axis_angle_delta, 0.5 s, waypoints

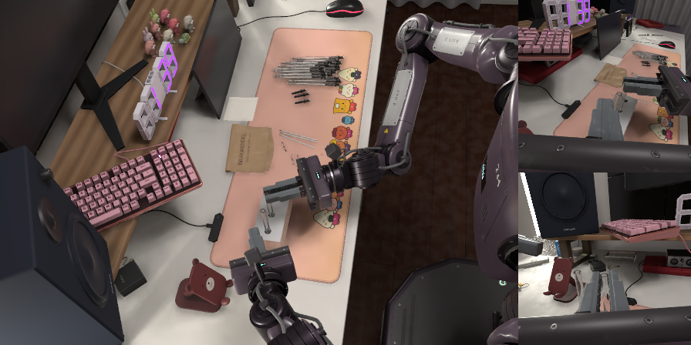R 536 -27 894, 90 43 0, 43 -90 0, 10. L 536 92 935, 41 -85 -34, -90 -43 0, 0. Base. Camera 309 517 1837, 23 -52 -82, -97 -22 -13

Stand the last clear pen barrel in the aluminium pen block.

right position: 0.0 0.0 0.0; rotation: -0.13 -0.22 -0.97 0.1; gripper: 2.2
left position: 0.0 0.0 0.0
base: 0.0 0.0 0.0
